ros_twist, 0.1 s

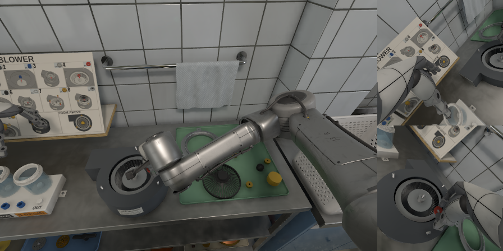R 498 94 125, 0 -1 -100, 90 44 -1, 8, tips 17 34 122, 19 69 123, 7 48 70, -11 45 62. L 532 440 278, 0 0 -100, -94 34 0, 104, tips 9 10 133, 25 -112 135, 6 -113 135, -11 -113 131. Base. Camera 137 -5 662, 72 -7 -69, -9 -100 0

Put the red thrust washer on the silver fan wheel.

right_twist: {linear: {x: 0.018, y: 0.165, z: -0.019}, angular: {x: -0.01, y: 0.01, z: 0.63}}
right_gripper: {position: 0.000}
right_thumb: {thumb_x: 0.000, thumb_y: 0.000, thumb_z: 0.000}
right_index: {index_x: 0.000, index_y: 0.000, index_z: 0.000}
right_middle: {middle_x: 0.000, middle_y: 0.000, middle_z: 0.000}
right_ring: {ring_x: 0.000, ring_y: 0.000, ring_z: 0.000}
left_twist: {linear: {x: 0.000, y: 0.000, z: 0.000}, angular: {x: 0.00, y: 0.00, z: 0.00}}
left_gripper: {position: 0.104}
left_thumb: {thumb_x: 0.000, thumb_y: 0.000, thumb_z: 0.000}
left_index: {index_x: 0.000, index_y: 0.000, index_z: 0.000}
left_middle: {middle_x: 0.000, middle_y: 0.000, middle_z: 0.000}
left_ring: {ring_x: 0.000, ring_y: 0.000, ring_z: 0.000}
cmd_vel: {linear: {x: 0.000, y: 0.000}, angular: {z: 0.00}}
